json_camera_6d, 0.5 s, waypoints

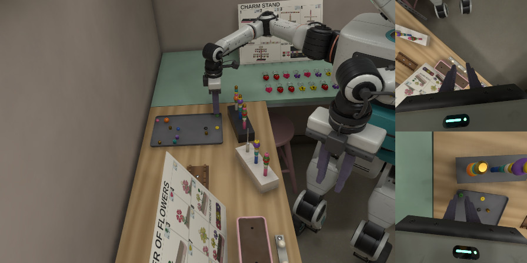R 79 -96 1342, 9 75 65, -3 66 -75, 23. L 290 108 698, 9 75 66, 75 38 -54, 30. Base. Camera 864, -9 -75 -66
{"right": {"position": [0.079, -0.096, 1.342], "rotation": [0.996, -0.047, -0.079, -0.029, 0.659, -0.752], "gripper": 0.023}, "left": {"position": [0.290, 0.108, 0.698], "rotation": [0.655, -0.541, 0.528, 0.750, 0.381, -0.540], "gripper": 0.030}, "base": [0.000, 0.000, 0.000]}

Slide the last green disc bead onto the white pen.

{"right": {"position": [0.083, -0.076, 1.358], "rotation": [0.996, -0.056, -0.075, -0.020, 0.657, -0.754], "gripper": 0.000}, "left": {"position": [0.290, 0.108, 0.698], "rotation": [0.655, -0.541, 0.528, 0.750, 0.384, -0.538], "gripper": 0.030}, "base": [0.000, 0.000, 0.000]}
